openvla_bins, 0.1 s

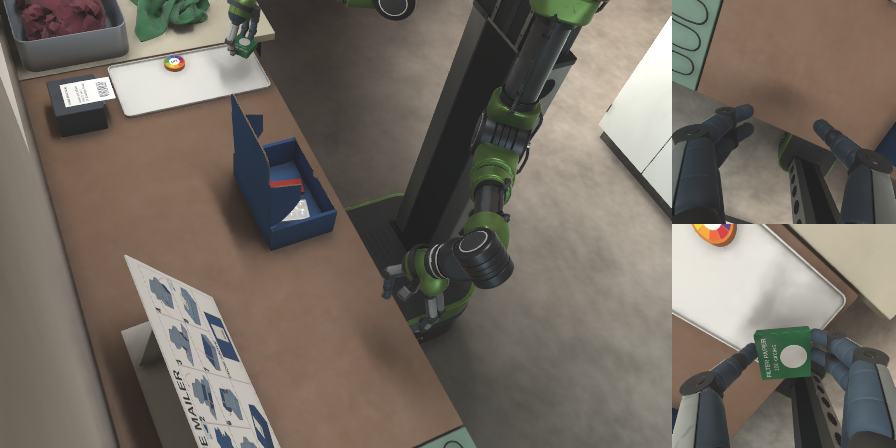R -251 -474 1680, -18 54 82, 41 -72 56, 53, tips 0 -36 145, 12 35 147, -12 34 147. L 128 157 1204, -26 65 71, -71 -63 32, 66, tips 0 42 146, 12 -41 147, -12 -41 147. Base. Camera 1223, 14 -57 -81

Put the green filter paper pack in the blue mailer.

128 128 128 128 128 128 77 128 128 128 128 128 128 128 128 128 128 128 128 128 128 128 133 128 128 128 128 128 128 128 128 128 128 128 128
